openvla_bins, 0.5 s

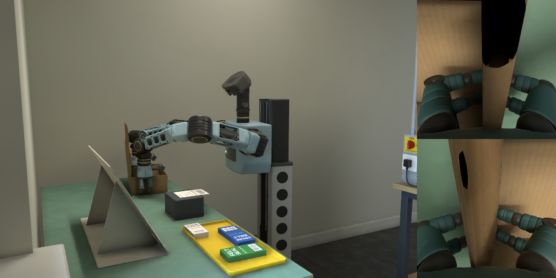R -344 209 1862, 1 99 14, 28 13 -95, 21, tips 19 -17 107, 19 20 108, -19 20 108, -19 -16 106. L -280 244 1654, 0 99 15, 28 14 -95, 2, tips 19 13 107, 19 -6 107, -19 -6 107, -19 12 107. Base. Camera 456, -1 -99 -13

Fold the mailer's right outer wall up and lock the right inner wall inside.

128 128 131 128 128 129 6 128 129 127 128 126 127 128 125 126 128 130 127 129 129 128 127 128 128 0 128 128 128 128 128 128 128 128 128 128 128 128 128 128 128
